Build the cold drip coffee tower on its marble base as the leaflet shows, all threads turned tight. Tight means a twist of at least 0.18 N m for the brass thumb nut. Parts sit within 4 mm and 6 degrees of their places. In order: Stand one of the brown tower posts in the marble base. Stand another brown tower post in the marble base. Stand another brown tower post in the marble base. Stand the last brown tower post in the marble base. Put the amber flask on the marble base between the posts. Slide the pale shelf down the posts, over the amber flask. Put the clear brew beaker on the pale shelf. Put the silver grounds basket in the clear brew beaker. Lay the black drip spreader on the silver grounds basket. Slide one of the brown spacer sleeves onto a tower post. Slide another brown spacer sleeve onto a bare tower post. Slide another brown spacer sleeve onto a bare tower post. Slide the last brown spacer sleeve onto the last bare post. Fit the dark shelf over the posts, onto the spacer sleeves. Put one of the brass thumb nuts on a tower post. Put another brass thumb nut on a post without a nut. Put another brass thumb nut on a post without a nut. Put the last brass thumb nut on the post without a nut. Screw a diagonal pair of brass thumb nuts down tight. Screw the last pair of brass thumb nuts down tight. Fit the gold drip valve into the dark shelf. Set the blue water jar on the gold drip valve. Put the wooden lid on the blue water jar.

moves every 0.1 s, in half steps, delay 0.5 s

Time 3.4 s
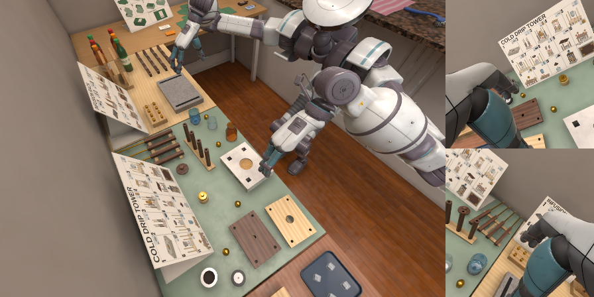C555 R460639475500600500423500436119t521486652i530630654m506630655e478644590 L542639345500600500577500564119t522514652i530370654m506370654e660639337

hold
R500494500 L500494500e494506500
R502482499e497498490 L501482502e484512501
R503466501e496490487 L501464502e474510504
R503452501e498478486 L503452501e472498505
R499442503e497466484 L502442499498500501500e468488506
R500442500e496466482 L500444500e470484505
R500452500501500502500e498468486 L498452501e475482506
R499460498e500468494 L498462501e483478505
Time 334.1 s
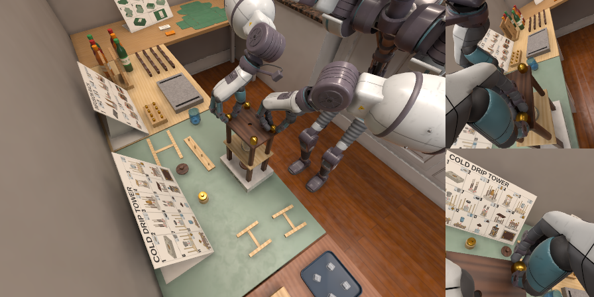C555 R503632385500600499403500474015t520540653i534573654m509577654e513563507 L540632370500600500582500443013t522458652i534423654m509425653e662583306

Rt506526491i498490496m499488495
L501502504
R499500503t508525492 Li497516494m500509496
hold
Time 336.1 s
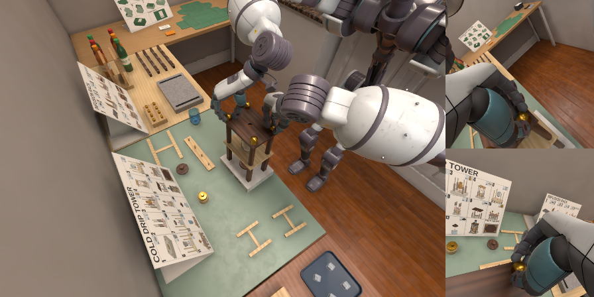C555 R503632385500600500401500510015t520540653i534573654m509577654e515561496 L539632370499600501526501404013t524458652i533422654m509427653e647592310

Lt494474490m500508497
Rt509525492i497490497m499488495 Lt497477492i498515495m500507497
R498500501500498500500t504511497i499496499m500494498 L503504503499500498500t497489497i499507498m500503499
R499498503500496500500t500499500i500500499m501500500 L503502503499496498500t500501500i499500500m500500499
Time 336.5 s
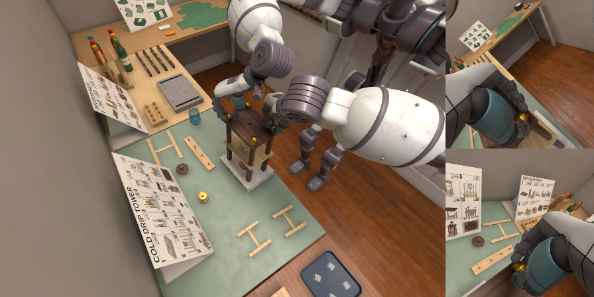C555 R503632385500600500409500541014t519540653i534573654m509577654e516561487 L539632370499600501526501404013t524458652i533422654m509427653e647592310

R499498503502482499500i500501500m500501500 L503502503499482498500i500499500m500499500e517488495
R498498501502466499500t503502500i499500500m500499500 L503502501499466498500t498501500m500498501
R500498500500456500500t504515497i498494499m499494498 L502500499500456500500t499487497i500505499m500503500
R501500502500454500500t504526492i498488496m499489496e494502546 L503502501500452500500t501475492i498511497m500510497
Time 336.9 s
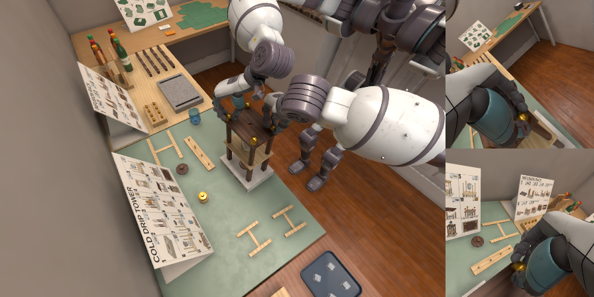C555 R503632385500600500409500542014t519540653i534573654m509577654e516561487 L539632370499600501526501404013t524458652i534422654m509427653e647592310

R501500502500466500500t504535487i497483494m499485494 L501502502500466500500t504468488i498514495m499514494
R500500500498486501500t502533488i497484494m500486494 L500504500500486500500m499515493
R498502501498502501500t501531488m500487494 L498504501501502502500t507470488i498512496m499516492
R498502501500508500500t500529489m500488494 L498504501500508500500
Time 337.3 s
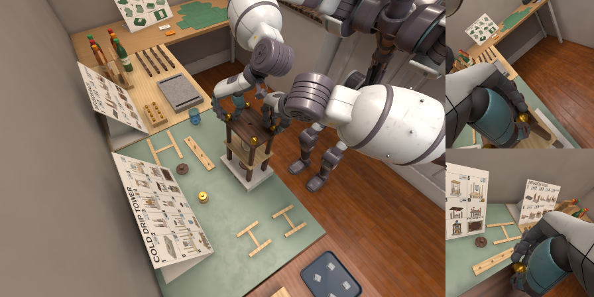C555 R503632385500600501405500530019t519537653i534574655m509578654e515561490 L539632370500600500538500407017t523461653i534421654m509425653e650590309

R498502501499508498500t499528490i497485495m499489495 L498506501500508500500
R498502501499508498500t499526490i498486495 L498506501500508500500t507471488
R498502501500522500500t499525491e505494475 L499506503500522500500
R498502501502544499500i498487495 L499506503499544498500
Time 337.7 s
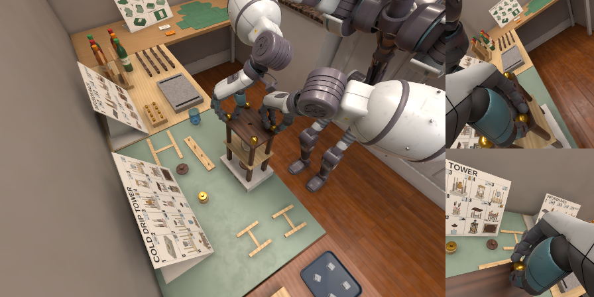C555 R503632385500600500400500509015t523540653i534574655m508576654e515561496 L540632370500600500557500418012t519457652i534425653m508425654e656588307

R497502499502558499500t499524492i497488496m500490496e515488441 L498506501499558498500e445512519
R496504499502562499500t501524492i497490496e524464436 L498506501499562498500
R498502501501546502500e526454450 L501506502499546498500t503471489i498515495
L503506503497524499500
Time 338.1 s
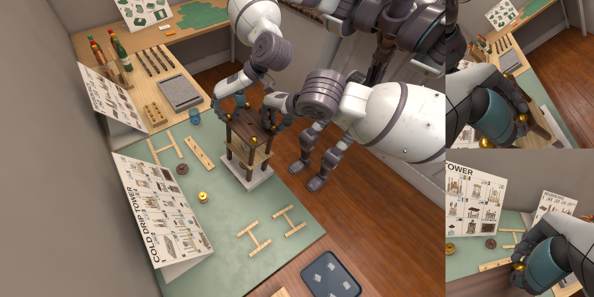C555 R503632385500600500401500514015t522540653i534574655m508577654e514561495 L540632370499600501552501415012t521457652i534424654m509425654e655589308

Rt509524492m500487495 Lt499472489m499512494
Ri498493498
Lt498473489
R499502503t506516496i499495499m499491497 Lt498482494i498510497m500508496
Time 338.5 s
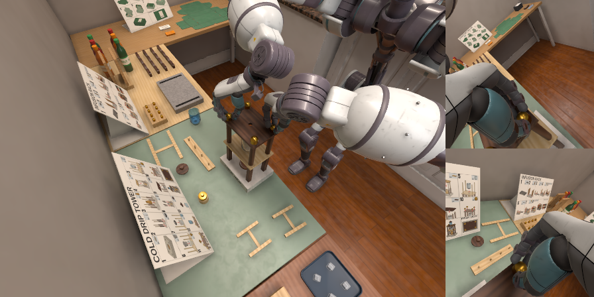C555 R503632385501600500412501547014t515540653i534570654m509578654e517558485 L539632370499600501521501402011t526456652i533422654m509427654e646592310

Rt501504499i500499499m499498499 L500506500t500496499i500502499m500502499
Rt500499500i500500499m499500500 Lt501500500i500499500m501500500
R499502503i500501500m500501500 Lt500501500m500499500
Ri500501500 Li500499500m500498500
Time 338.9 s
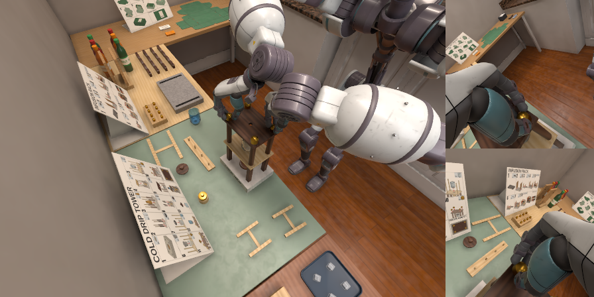C555 R503632385500600500417500555014t514540652i534570654m510579654e519554482 L539632370499600500511501401011t527456652i534422654m508428653e643592312

Rt501500500i500502500m500501500 Lt500501500i500499500m500498500
Rt500497500i500504500m500504500 Lt500503500i500496500m500495500
Rt504493500i500511500m500507500 Lt497510500i500492500m501488501
Rt507490500i500516500m500508500 Lt495513500i500490500m501484501
Rt506494501i499511501m500505500 Lt494510500i500495500m501490501
Ri499504501m500501500 Lt496504500i500499500m501497500
Rt502501500m500498500 Lt498500500i500503500m500501500
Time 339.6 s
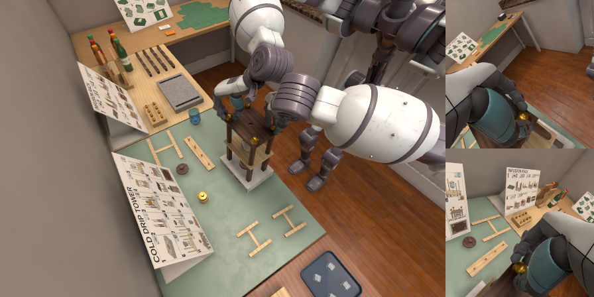C555 R503632385500600500417500555018t513537653i534572654m509580655e519554482 L539632370500600500510500401015t528459653i534420654m508427653e643592312

Ri500499500 L500500500i500503500
R500500500
R500492500 L500492500
R500468500e511472501 L500468500
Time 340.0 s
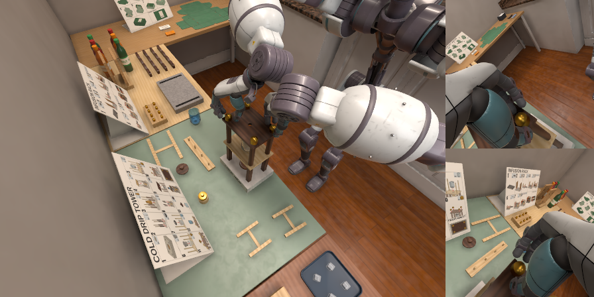C555 R503632385500600500417500555038t519529653i534587654m509588655e519554482 L539632371500600500510500401039t523471653i534410654m509412654e643592312

R506452505500498500500e521446506 L495450497500496500500t500499500i500501500m500501500
R519454513500488500500t501503500i500498500m500498500e518446524 L484456488500486500500t500497500
R533476523500478500500t500501500i500499500m500499500e506468540 L472476479500478500500t500501500i500499500m500499500
R541492529500470500500t500504499i500498499m500498499e499484549 L461494470500472500500t500501500i500499500
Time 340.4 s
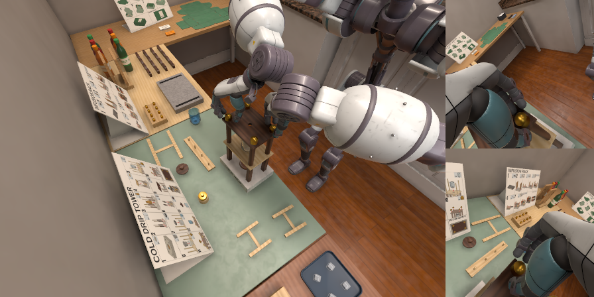C555 R503632385500600500417500555036t521530653i533586655m509586655e519554482 L539632370500600500510500401037t522471653i534413654m509413654e643592312

R541498531502468499500t500499500i500501500m500501500e497488551 L452496469500468500500t500492498i499504499m500504499
R544500532501466497500i500501500m500501500e497492556 L452500467500466500500t501482496i499509498m500509498
R546500532499466498500t500498501e495496558 L454500466500466500500t502476494i499512498m500512497
R546498534499466498500e496496560 L456500468501466502500t499507502i501497501m500498501
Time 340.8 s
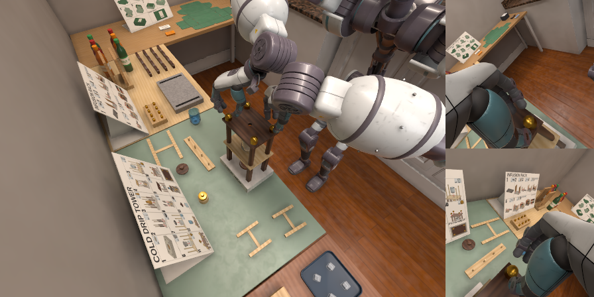C555 R504625386500600500415500553035t521530653i533586655m509586655e522547484 L538625369500600500514500401035t522470653i534414654m509414654e642588312

R541498529500460500500e496500560 L462498472499458503500i501493502
R524502517499440498500e492512576 L476502484499438503500
R508504506499420498500e489526592 L492502494498420501500
R501500502499414498500e489534598 L500498500499414503500
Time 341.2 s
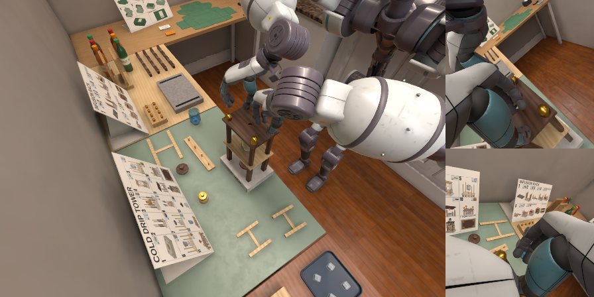C555 R512624392500600501406500533033t521531653i533585654m509585654e522544494 L530624363501600500535500406025t522463651i533418653m509417653e641587313

R501498502499418498500 L501496504499418503500
R499498503497422499500e494542586 L501500504501422504500
R496500501497424499500e498536580 L503502501501424502500
R496502499497424499500e503526570 L502502499501424502500
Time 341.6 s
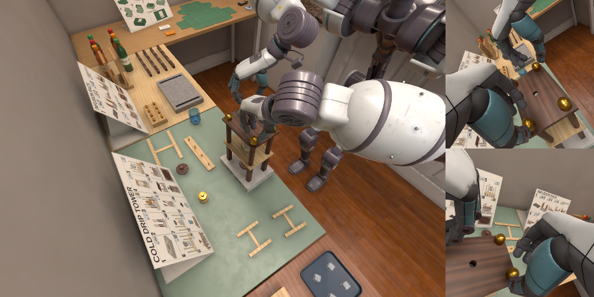C555 R520624397500600500400500503035t521530653i533585654m509586654e521544506 L522624358501600500562500421031t521468653i534415654m509416654e643584312

R497500499497424499500 L501500502498422501500e493464511
R498500501497424497500 L501500502498424501500
R496500501499424496500 L499500503498424501500
R494502500499426496500 L498502501498426501500e464464524
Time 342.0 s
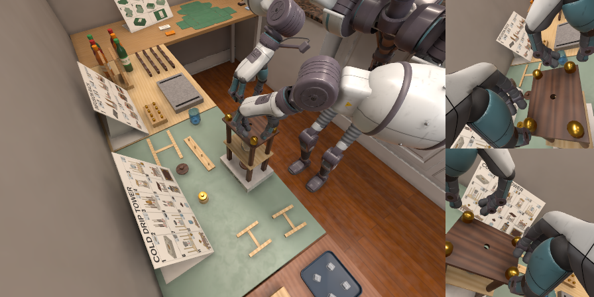C555 R520623398499600501415500448034t521531653i533585654m509586654e519551523 L522624358501600500595499467034t521469653i534415655m509415654e653574310

R495502497499426498500e489542512 L499502503498426501500
R497502499499426498500 L500500500497426499500
R499498498499426496500 L501498502497424499500e437466541
R497500499499422496500 L501500502497420499500
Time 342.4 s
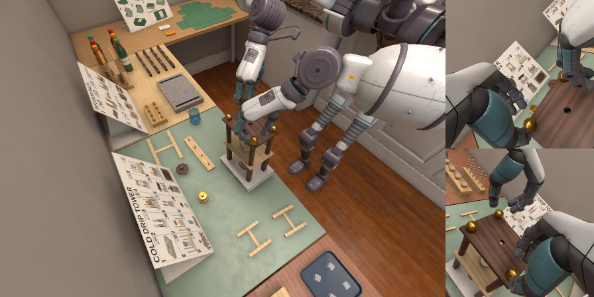C555 R521623398499600501453500412034t521531653i533585654m509586654e519556535 L522624358500600501598499520034t521469653i534415655m509415654e652567312

R496500499499418498500e479546454 L501502502497416499500
R497504499501410497500 L500504500499410496500
R499502496503400497500e479534412 L498502501499402496500e414464573
R501502496503412497500 L501502502499412496500e428446577
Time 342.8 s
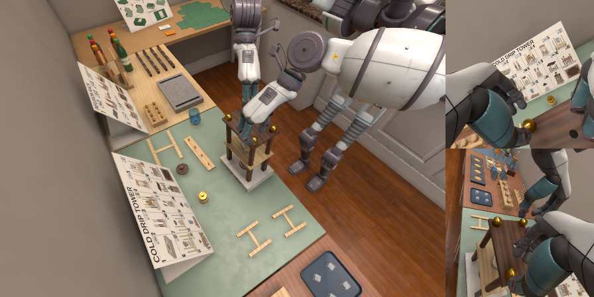C555 R520624398498600501502501400034t521531653i533585654m509586654e517565537 L522624358499600502576499565034t521469653i534415655m509415654e644561317

R499498496501448497500 L501498502497448497500
hold
hold
R504500499
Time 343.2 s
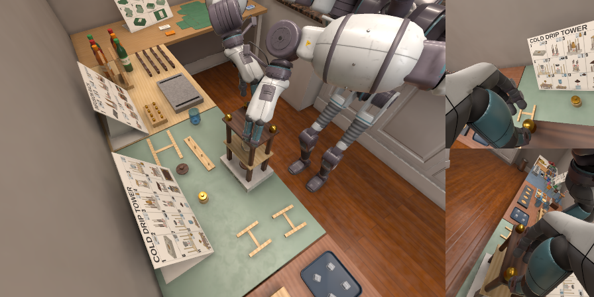C555 R520623398498600500556501417034t521531653i533585654m509586654e513574530 L522624358499600501528499596034t521469653i534415655m509415654e630557326

hold
hold
hold
R499502503 L498504501
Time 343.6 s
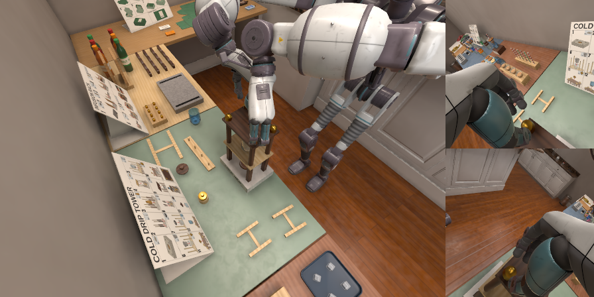C555 R520624398500600499584500446034t521531653i533585654m509586654e511577519 L522624358500600501488499599034t521469653i534415655m509415654e621550335

hold
hold
hold
R500514500t500501500i500499500m500499500 L498516501t501499500i500501500
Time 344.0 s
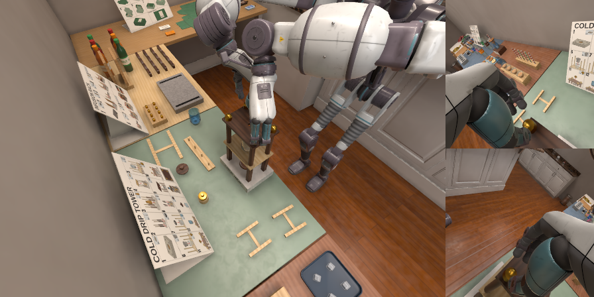C555 R520624397500600500584500446034t521531653i533585654m509586654e511577518 L522624358500600501488499599034t521469653i534415655m509415654e621550335

R500528500 L498530501m500500501e494510500
R498540501 L501540502e492512501
R497534499 L500534500
R500522500 L500522500
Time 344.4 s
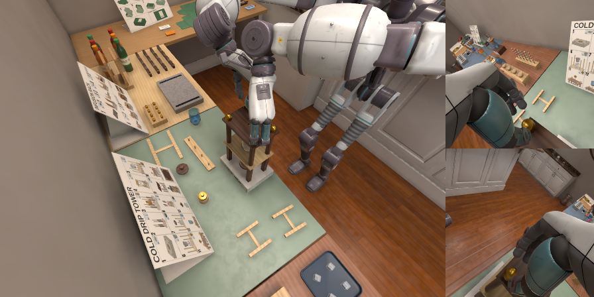C555 R520624398500600500584500446034t521531653i533585654m509586654e511577518 L522624358500600500488500599034t521469653i534415655m509415654e620551336

L500508500
hold
hold
hold
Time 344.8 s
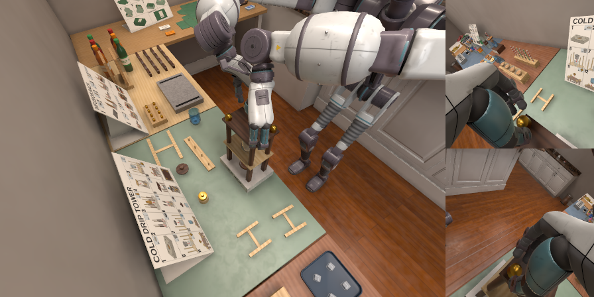C555 R520629398500600500584500446033t521531653i533585654m509585654e510579519 L522630358500600500488500599033t522469653i534416655m509415655e619552335

hold
hold
R500498500 L502498499
hold
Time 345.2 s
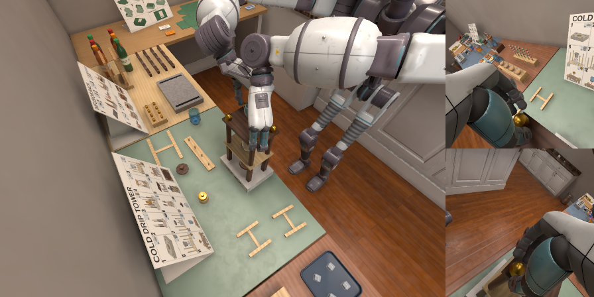C555 R520631398500600500584500446033t521531653i533585654m509585654e510581519 L522632358500600500488500599032t522469653i534416655m509415655e619553335

hold
hold
hold
R500500500500502500500t500502500i500499500m500499500 L498502501500502500500t500499500i500502500m500503500
